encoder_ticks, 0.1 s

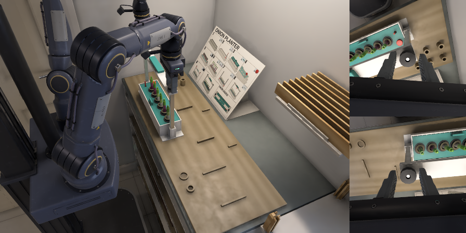R joints -35 25 -1 87 -16 79 -140, 421 -38 288, 0 0 -100, 3 100 0, 41. L joints -19 11 -26 90 -16 79 149, 425 314 288, 0 0 -100, 46 89 0, 41. Torso joints 583. Base. Camera 144 -745 854, 28 67 -69, 93 -38 0
1650,2336,2033,3039,1862,2953,457,41,1830,2168,1757,3071,1867,2946,3749,41,583,0,0,2048

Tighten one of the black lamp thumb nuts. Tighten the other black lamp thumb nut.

1651,2337,2033,3038,1862,2953,455,41,1830,2168,1757,3071,1867,2947,3749,41,583,0,0,2048
